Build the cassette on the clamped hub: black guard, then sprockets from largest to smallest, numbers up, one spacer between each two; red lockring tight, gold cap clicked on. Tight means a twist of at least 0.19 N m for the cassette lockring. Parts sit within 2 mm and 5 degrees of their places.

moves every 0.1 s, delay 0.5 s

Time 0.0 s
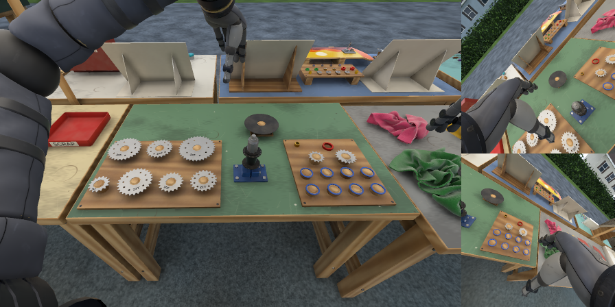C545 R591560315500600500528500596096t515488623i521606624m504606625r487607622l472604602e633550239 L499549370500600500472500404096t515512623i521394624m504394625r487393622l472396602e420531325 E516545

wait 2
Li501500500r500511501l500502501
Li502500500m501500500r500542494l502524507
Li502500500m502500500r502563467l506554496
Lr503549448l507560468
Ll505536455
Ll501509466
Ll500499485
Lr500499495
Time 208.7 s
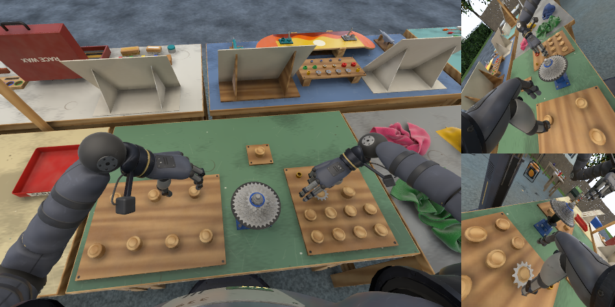C555 R571665325489599499410490458096t515488623i524602626m506606625r490540566l478539559e619591270 L466624308500600500407500464059t515491624i524416625m506416625r490459566l479461560e395616253 E495555

R508493502500504495500t500513500i500488500m500488500
R510495502500503496500t500513500i500487500m500488500
R511499503t500506500i500488500m500488500
R508503502500500500500t500505500i500495500m500490500
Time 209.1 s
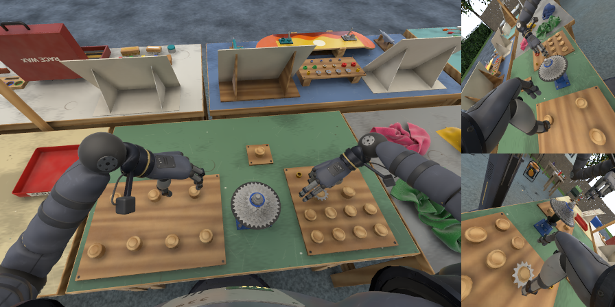C555 R572664326492600499408492461085t515498624i524597625m506599625r490540566l478539559e620590270 L466624308500600500407500464059t515491624i524416625m506416625r490459566l479461560e395616253 E495555

R502505501i500497500m500495500
R500504500t500501500m500499500
Rt500508499i500494499m500497499r500500499l501500499
Rt500502500i500499500m500498500r499500500l501500500
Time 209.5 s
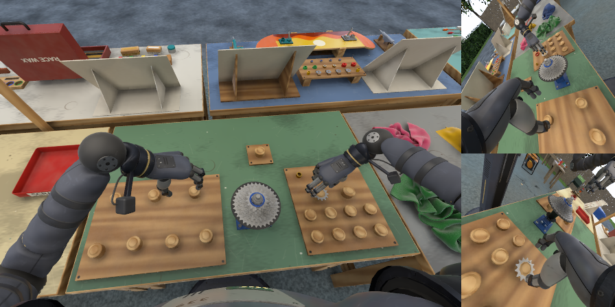C555 R576662327497600499406497465056t515513624i524582625m506586625r490540566l478539559e621587270 L466624308500600500407500464059t515491624i524416625m506416625r490459566l479461560e395616254 E495555

Rt500508499i500497500m500495499r500500499l500500499
R500501500t500497501i500502501m500501501r500500501l500500501
R500506500
R500511500
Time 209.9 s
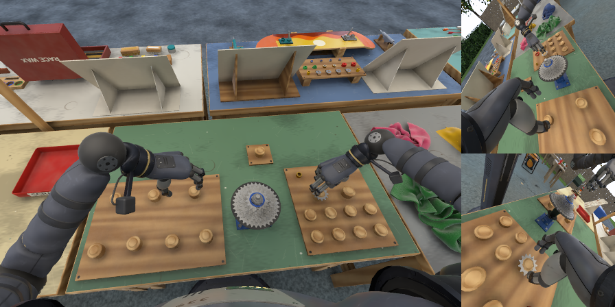C555 R578663327497600499407497465048t515515624i524578625m506579625r490540565l478539559e621588270 L466624308500600500407500464059t515491624i524416625m506416625r490459566l479461560e395616253 E495555

R500513501t500498500
R500513501
R501511501
R500507500
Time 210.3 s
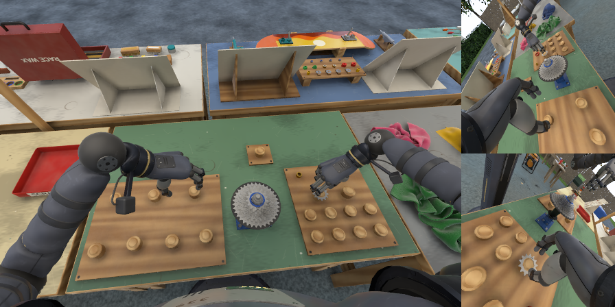C555 R578664327497600499407497465044t515518625i524577626m506577626r490540566l479539559e620589270 L466624308500600500407500464059t515491624i524416625m506416625r490459566l479461560e395616253 E495555

R500503500
R500501500
hold
Rt500501500i500499500m500495500
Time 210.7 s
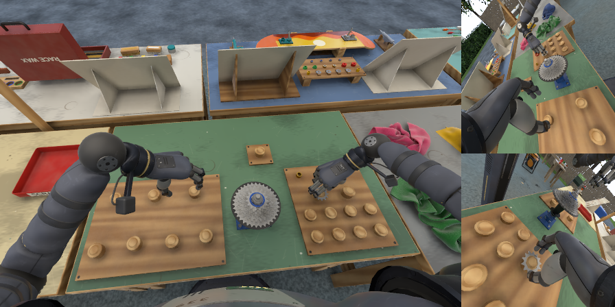C555 R578670327497600499407497465046t515516625i524577626m506578626r490540566l479539560e618592271 L466624308500600500407500464059t515491624i524416625m506416625r490459566l479461560e395616253 E495555

Rm500487500
Rt500507499i500496499m500497499
Rt500510498r500500498l500500498
Rt500511499i500495500m500498498r500500497
Rr500500497l500500497
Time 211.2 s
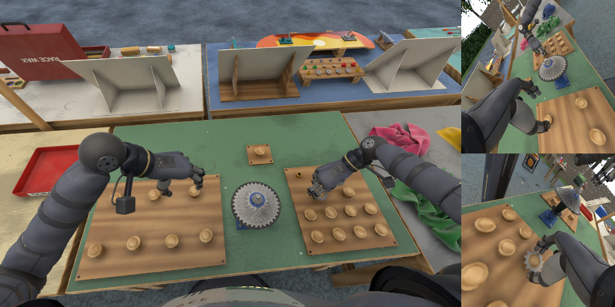C555 R578671328497600499407497465046t515516625i524577626m506577626r490540566l479539560e618592271 L466624308500600500407500464059t515491624i524416625m506416625r490459566l479461560e395616253 E495555

Rt501507500i499496500m500495499r500500497
Rt501507499i499496499m500494498l500500498
Rt501508498i499496499r500501498l501501498
R501501500t501509498i500495499m500493498r500501498l501501498
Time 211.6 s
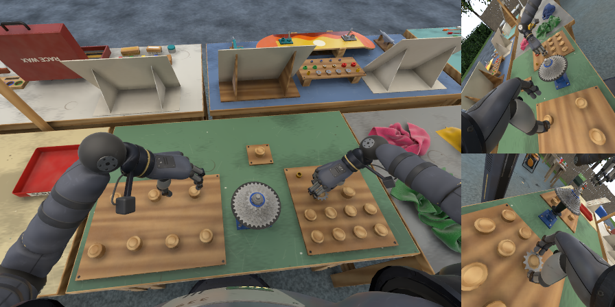C555 R578671328497600499407497465040t515520624i524574625m506575625r490540565l479540558e618592271 L466624308500600500407500464059t515491624i524416625m506416625r490459566l479461560e396616254 E495555

Rt501511498r500501498l500501498
R500500500
Rt501513497i499494499m500491498r499501498l500501498
hold
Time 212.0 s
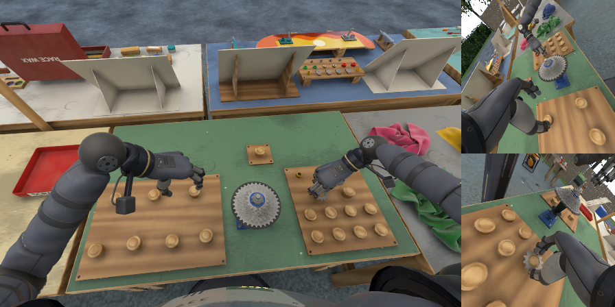C555 R578670328497600499407497465036t515523624i524572625m506575625r490541560l479541554e618592271 L466624308500600500407500464059t515491624i524416625m506416625r490459566l479461560e396616253 E495555

Rt501515496i499493498r500501498l500501498
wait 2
R500492500i499493499r500501499
R499484499
R493474498500499500500
R485467495
R475465492499499500500
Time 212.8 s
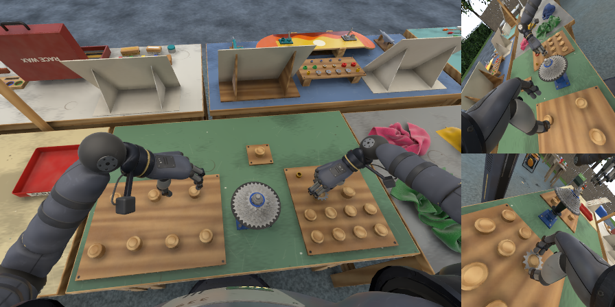C555 R578670328497600499407497465035t515523624i524572625m506575626r490542557l478542551e618592271 L466624308500600500407500464059t515491624i524416625m506416625r490459566l479461560e395616253 E495555

R466466489499499500500e506488501
R462467489500499500500
R462467489500499500500
R462467489500498500500
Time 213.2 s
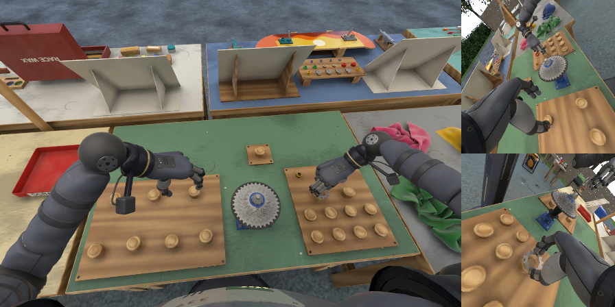C555 R575662327497600499407497464035t515523624i524572625m506575626r490543556l478542551e621587270 L466624308500600500407500464059t515491624i524416625m506416625r490459566l479461560e395616253 E495555

R461469488
R458472488499499501500
R457476487499499501500
R456483486500498500500
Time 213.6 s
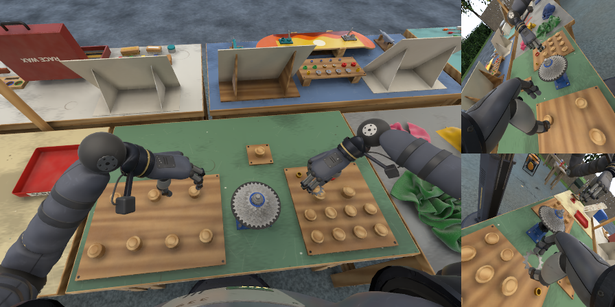C555 R559644322498600499407498462035t515523624i524572625m506575626r490543556l478542551e623583271 L466624308500600500407500464059t515491624i524416625m506416625r490459566l479461560e396616254 E495555

R457490487
R461495489500499501500
R466499490
R473501491
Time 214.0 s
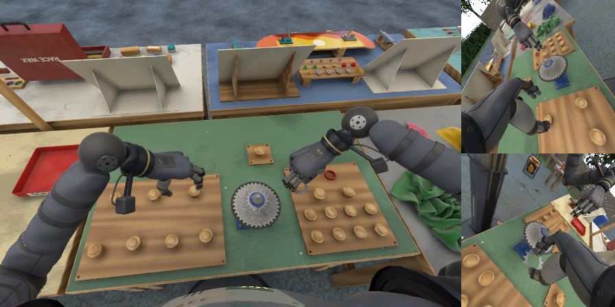C555 R540632316498600498408497460035t515523624i524572625m506575626r490543556l478542551e619585276 L466624308500600500407500464059t515491624i524416625m506416625r490459566l479461560e395616254 E495555

R480502493
R488507496500499500500
R495513498
R498514499
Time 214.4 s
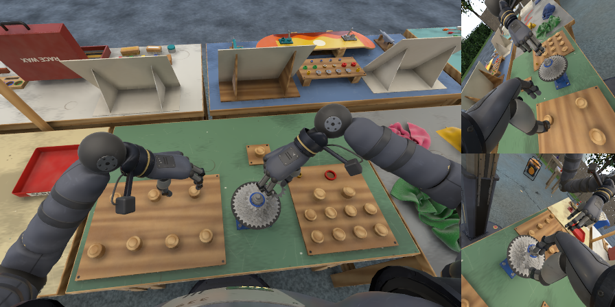C555 R523629311498600498409497458035t515524624i524571625m506574626r490543556l478542551e611592284 L466624308500600500407500464059t515491624i524416625m506416625r490459566l479461560e396616254 E495555

R500511500
R501506500
hold
R500500500
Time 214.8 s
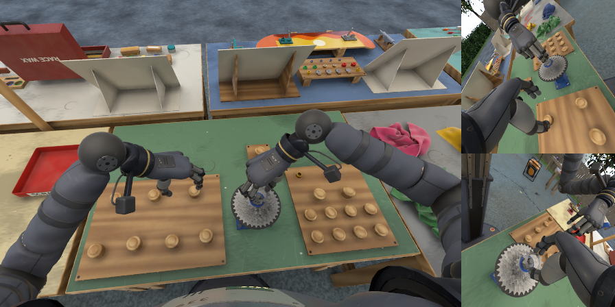C555 R517632309498600498409498458035t515524624i524571625m506574626r490543556l478542551e607595286 L466624308500600500407500464059t515491624i524416625m506416625r490459566l479461560e396616254 E495555

hold
hold
R499501500500501500500
R499502500
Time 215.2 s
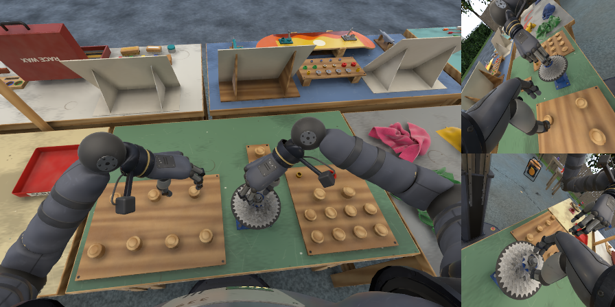C555 R517636309498600498409497458035t515524624i524571625m506574626r490543556l478542551e606596285 L466624308500600500407500464059t515491624i524416625m506416625r490459566l479461560e396616254 E495555

R499503500
R500504500
R500505500
R500504500
R500502500
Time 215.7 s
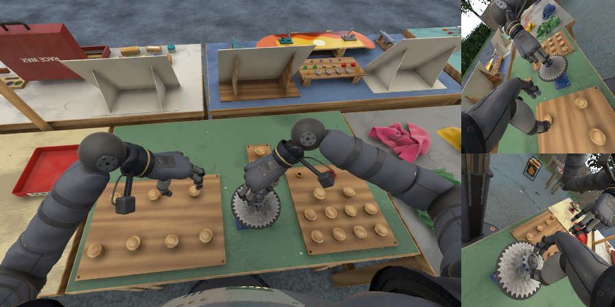C555 R516636309498600498409497459035t515524624i524571625m506574626r490543556l478542551e606597284 L466624308500600500407500464059t515491624i524416625m506416625r490459566l479461560e395616254 E495555

R500501500t501513497
R500502500t501512498i499494499
R500502500t501511498i499495499m500493498
Rt501507498i499498499m500495498r500499501l501499501
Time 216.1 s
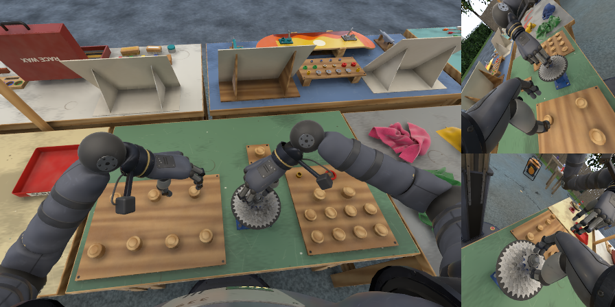C555 R516638309498600498409497458035t515524624i524571625m506574626r490543556l478542551e606597284 L466624308500600500407500464059t515491624i524416625m506416625r490459566l479461560e395616254 E495555

Rt500499500i500503500m500500499r500498506l501499503
Rt500494500i500506500m500503500l501498507
Rt500493500i500506500m500504500
Ri500504500r500500502l500499504
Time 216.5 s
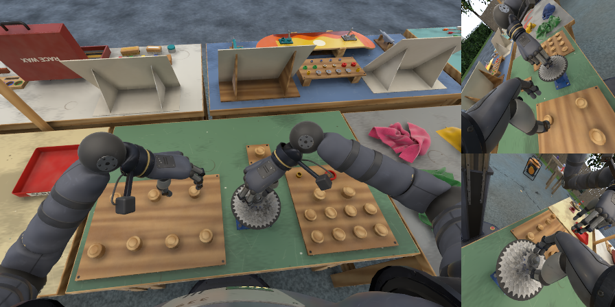C555 R516639309498600498409497459035t515523624i524571625m506574626r490543556l478542551e606597284 L466624308500600500407500464059t515491624i524416625m506416625r490459566l479461560e395616254 E495555

Rt500497500m500501500r500500502
Rl500500501
Rr500500502l500500501
hold
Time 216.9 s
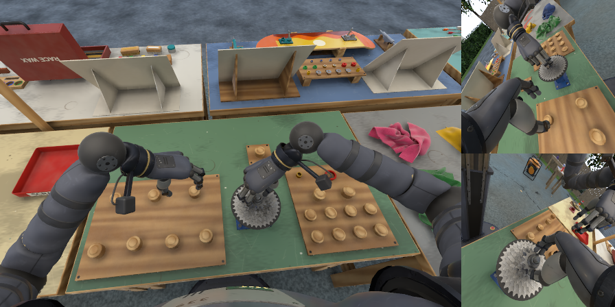C555 R516639309498600498409497459043t515519624i524576625m507577625r490541562l479540557e606597284 L466624308500600500407500464059t515491624i524416625m506416625r490459566l479461560e395616254 E495555

Rr500499501
R500496500r500499501
R500491500
R500487500
R500484500
R500484500
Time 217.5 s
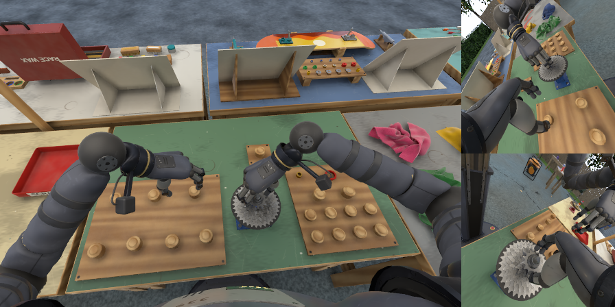C555 R516639309498600498409497459047t515516624i524578625m507578625r490541565l479539559e606597284 L466624308500600500407500464059t515491624i524416625m506416625r490459566l479461560e395616254 E495555

R500488500
R500493500
hold
hold
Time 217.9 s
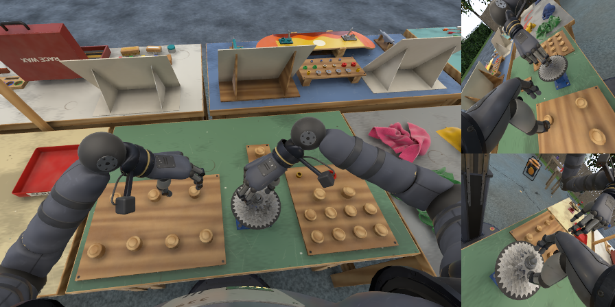C555 R516633309498600499409497458047t515515624i524578625m507578625r490540566l479539559e606596285 L466624308500600500407500464059t515491624i524416625m506416625r490459566l479461560e395616254 E495555

hold
R509500504500502500500t500498500i500503500m500503500
R519501509500505500500
R530503515500507500500i500502500e520485487
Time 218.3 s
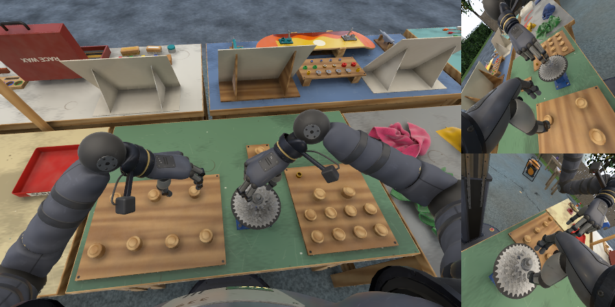C555 R516630309498600499409497459047t515515624i524578625m507578625r490540566l479539559e606595286 L466624308500600500407500464059t515491624i524416625m506416625r490459566l479461560e395616254 E495555

R537505519500508500500
R541509520500510499500
R542513521500510499500
R541517521500510500500
R540520520500510500500
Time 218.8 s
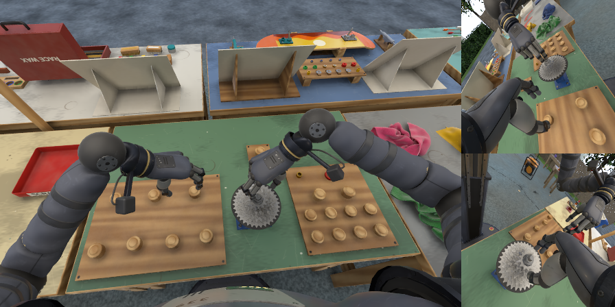C555 R524631313498600499407498465052t515514624i524580625m507580625r490540566l479539559e612591282 L466624308500600500407500464059t515491624i524416625m506416625r490459566l479461560e396616253 E495555

R540521520500510499500
R540521520501511499500
R540522520501511499500
R540522520500510499500
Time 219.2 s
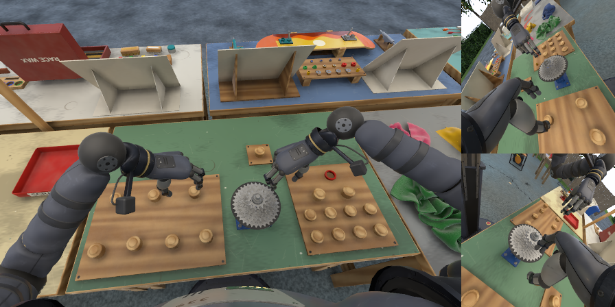C555 R540635321498600499403498477052t515514624i524580625m507581625r490540566l479539559e620585274 L466624308500600500407500464059t515491624i524416625m506416625r490459566l479461560e395616253 E495555

R540522520500510499500
R539521520501510499500
R539521520501510499500
R538522519500510499500
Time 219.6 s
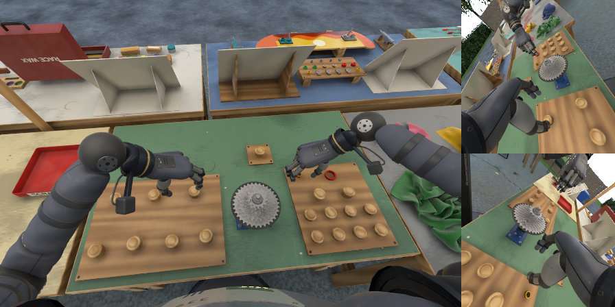C555 R558645330498600499400498494052t515514624i524580625m507581625r490540566l479539559e623584269 L466624308500600500407500464059t515491624i524416625m506416625r490459566l479461560e395616253 E495555

R535520517500510499500
R531518516501508499500e494505507
R523517512501505499500
R516516508500503499500
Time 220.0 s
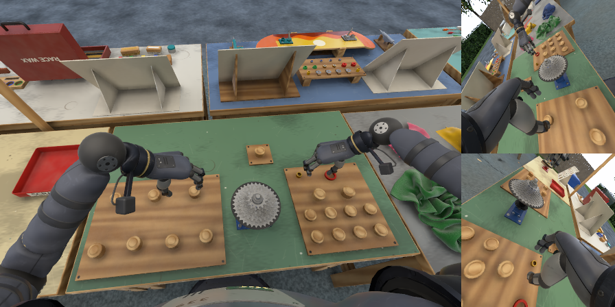C555 R578656340499600500401499511052t515514624i524580625m507581625r490540566l479539559e623586269 L466624308500600500407500464059t515491624i524416625m506416625r490459566l479461560e395616253 E495555

R509514505
R503511502
hold
R500501500
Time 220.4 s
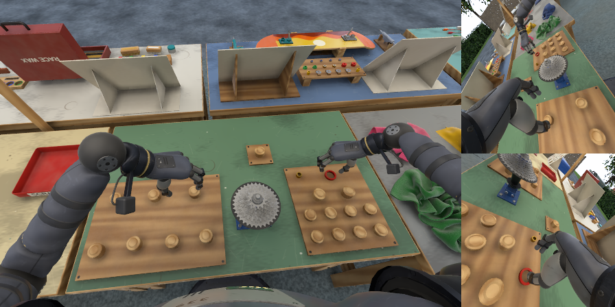C555 R592664347500600500403500523052t515514624i524580625m507581625r490540566l479539559e619589272 L466624308500600500407500464059t515491624i524416625m506416625r490459566l479461560e395616253 E495555

R500500500
hold
R500501500
R500505500
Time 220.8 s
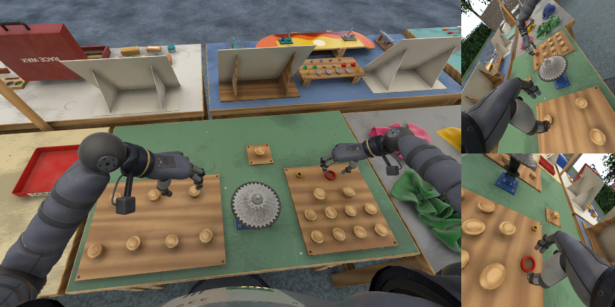C555 R595669348500600499403500524052t515514624i524580625m507581625r490540566l479539559e617592274 L466624308500600500407500464059t515491624i524416625m506416625r490459566l479461560e395616253 E495555

R500510500
R500513500501500500500
R500513500
R499511500
R500507500
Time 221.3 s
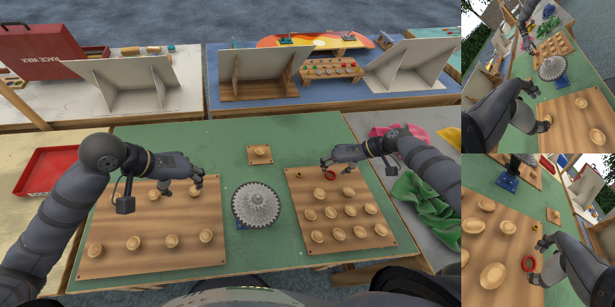C555 R595670349500600500403500524052t515514624i524580625m507581625r490540566l479539559e616592274 L466624308500600500407500464059t515491624i524416625m506416625r490459566l479461560e395616253 E495555

R500503500
hold
hold
Rt500505500i500496500m500496500
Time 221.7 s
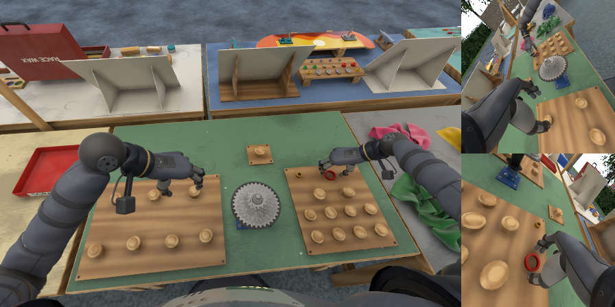C555 R595675349500600500403500524052t515514624i524580625m507581625r490540566l479539559e614595275 L466624308500600500407500464059t515491624i524416625m506416625r490459566l479461560e395616253 E495555

R500500500t500512500i500488500m500488500
Rt500512500i500488500m500488500
Rt500503500i500499500m500499500
Rt501509498i499499499m500499498r500500498l500500498
Rt502516497i499496499m499496498r500500497
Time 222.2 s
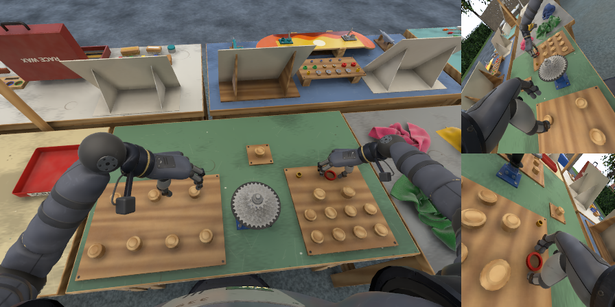C555 R595676349500600500403500524052t515514624i524580625m507580625r490540566l479539559e613595276 L466624308500600500407500464059t515491624i524416625m506416625r490459566l479461560e395616253 E495555

Rt501515497i499493499m499493498l501500497
Rt501515497i499490499m500491498r500500497
Rt501515497i499489498m500490498r500500497l501501498
Ri499490498r500500497l500500498
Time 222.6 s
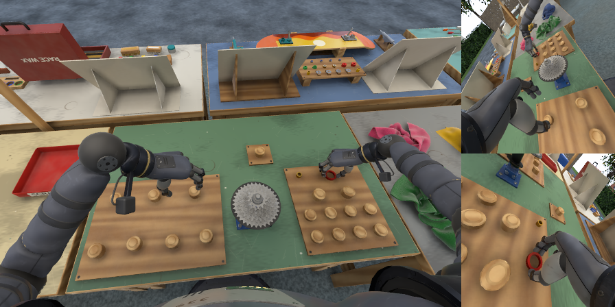C555 R595676349500600500403500524038t515521624i524574625m507574625r490540565l479540559e613595276 L466624308500600500407500464059t515491624i524416625m506416625r490459566l479461560e396616253 E495555

Rt501516496r500500497l500500498
hold
Rt501517496m500492498r499501497l500501498
R500499500
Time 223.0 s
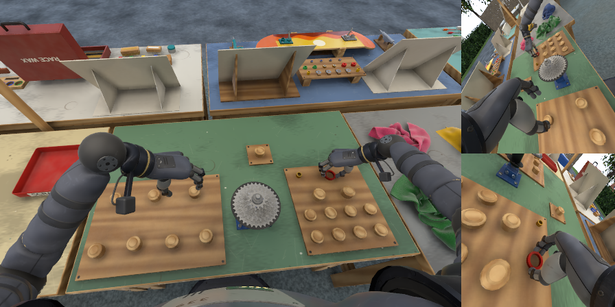C555 R595676349500600500403500524036t515523624i524573626m506573625r491540562l479540556e613595276 L466624308500600500407500464059t515491624i524416625m506416625r490459566l479461560e395616253 E495555

R500493500
R500485500r500501499l500501498
R499474499500498500500
R496466497500495500500
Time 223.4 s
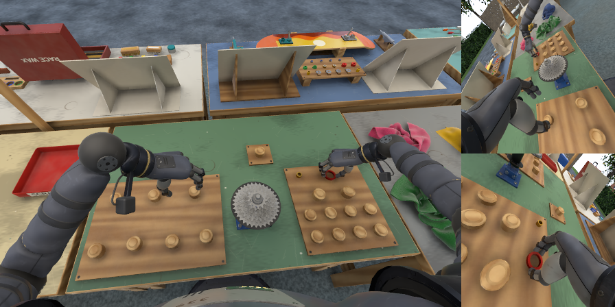C555 R595676349500600500403500524035t515522624i524573625m506572625r490540558l479540553e613595276 L466624308500600500407500464059t515491624i524416625m506416625r490459566l479461560e395616253 E495555

R485467492500489500500r500502499
R472471486500485500500e510485498
R465475483499483500500
R463478482499483501500
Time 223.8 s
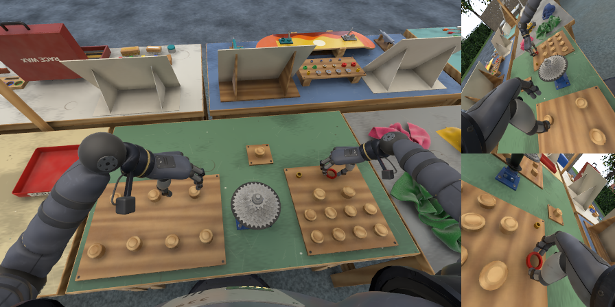C555 R594670349500600500403500523035t515522624i524572625m506572625r490541557l478542551e616592274 L466624308500600500407500464059t515491624i524416625m506416625r490459566l479461560e395616253 E495555

R462480480500483501500
R461479480500483500500
R461479481499483500500
R461479481499483500500
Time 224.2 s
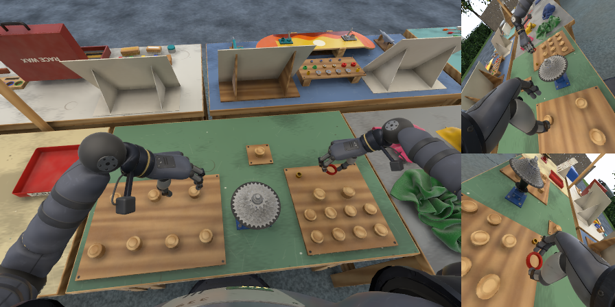C555 R584656343501600501400501502035t515522624i524572625m506572625r490543556l478542551e621586272 L466624308500600500407500464059t515491624i524416625m506416625r490459566l479461560e395616253 E495555

R462480481500483500500
R462480481500483500500
R461479481499483501500
R462479481499483501500
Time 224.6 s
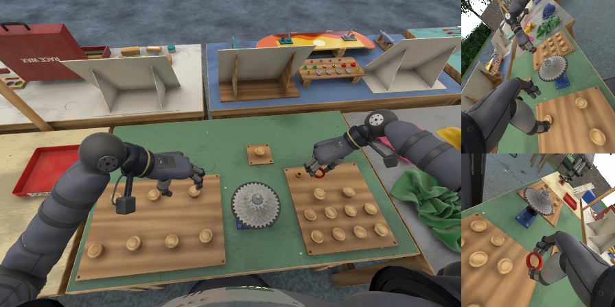C555 R567647335501600501403501476035t515522624i524572625m506572625r490543556l478542551e620585274 L466624308500600500407500464059t515491624i524416625m506416625r490459566l479461560e395616253 E495555

R461481480500483500500t500517496
R460483480500483500500e480505523
R461486481499484500500
R464489482499485500500
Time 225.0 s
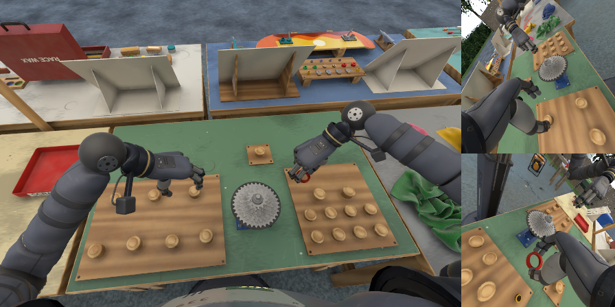C555 R549638326501600501413501451035t515522624i524572625m506572625r490543556l478542551e617587279 L466624308500600500407500464059t515491624i524416625m506416625r490459566l479461560e395616253 E495555

R467493484500486500500
R472498486500489500500
R477500488500492500500
R482502490500494501500
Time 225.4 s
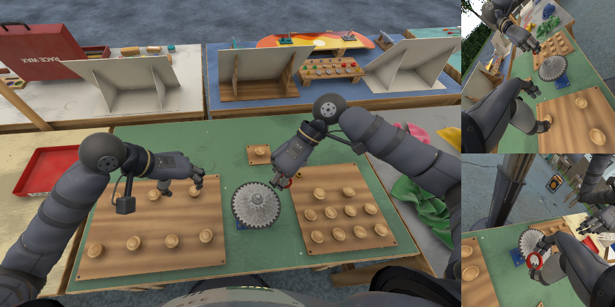C555 R532631317501600501428501430035t514522624i524572625m506573625r490543556l478542551e608590289 L466624308500600500407500464059t515491624i524416625m506416625r490459566l479461560e396616253 E495555

R489507494
R495512497
R499513499
R500512500
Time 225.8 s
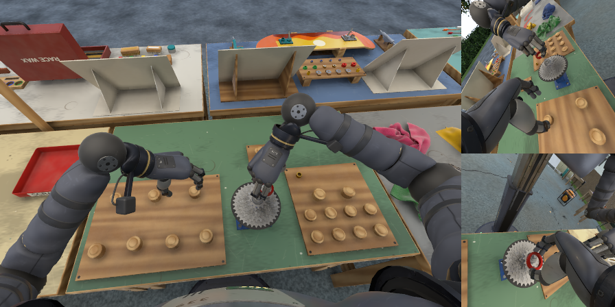C555 R519629311501600501442501419035t514522624i524572625m506573625r490543556l478542551e598594296 L466624308500600500407500464059t515491624i524416625m506416625r490459566l479461560e396616253 E495555

hold
R500502500
hold
hold
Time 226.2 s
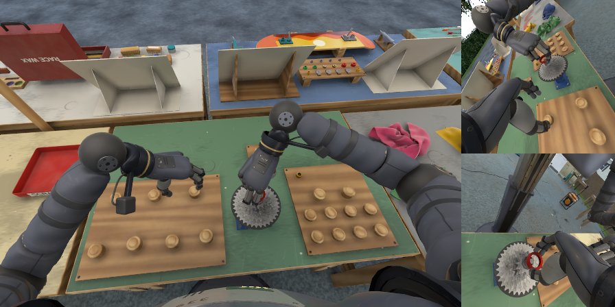C555 R516633309500600501444501417035t514522624i524572625m506573625r490543556l478542551e595596295 L466624308500600500407500464059t515491624i524416625m506416625r490459566l479461560e396616253 E495555

R501500499501500499500
R502500498502500499500
hold
R501500499501500500500
hold
